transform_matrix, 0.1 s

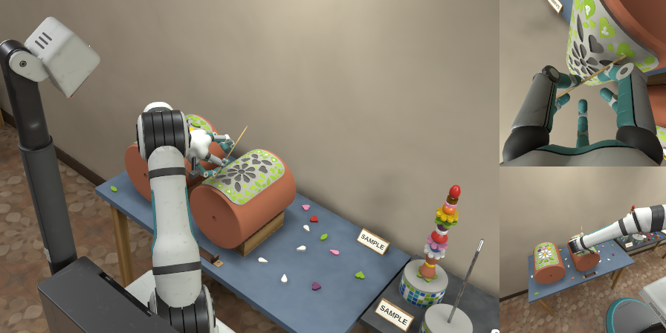R 599 384 287, 70 -37 -61, 39 91 -11, 49, tips 0 -18 142, 38 0 145, 23 33 146, -23 33 146, -38 0 144. Base. Camera -402 -521 1298, 62 50 -61, 65 -76 4
matrix: -0.595 0.390 0.703 0.599 0.159 0.914 -0.372 0.384 -0.788 -0.110 -0.606 0.287; gripper: 0.049; thumb: 0.000 -0.018 0.142; index: 0.038 0.000 0.145; middle: 0.023 0.033 0.146; ring: -0.023 0.033 0.146; little: -0.038 0.000 0.144
base: 0.000 0.000 0.000

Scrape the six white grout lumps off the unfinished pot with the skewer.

matrix: -0.592 0.389 0.706 0.599 0.159 0.915 -0.371 0.382 -0.790 -0.108 -0.604 0.292; gripper: 0.035; thumb: 0.000 0.009 0.118; index: 0.038 -0.012 0.146; little: -0.038 -0.012 0.146
